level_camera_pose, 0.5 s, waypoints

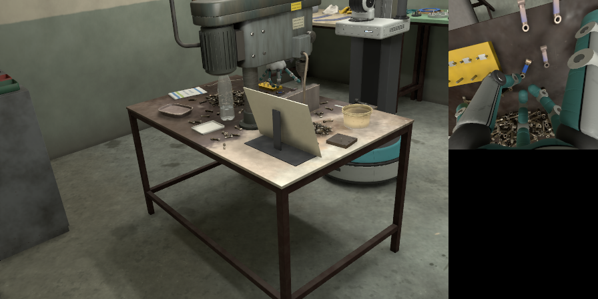R 230 673 2227, 0 100 0, -49 0 -87, 20, tips 0 -19 147, 113 -37 129, 10 14 146, -10 14 146, -113 -37 129. Base. Camera 728, -4 42 91, 100 9 0
R558668807500600500451500413020t500500500i500500500m500500500r500500500l500500500 B500500500

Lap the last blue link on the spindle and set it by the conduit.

R558671808500600500476500403021
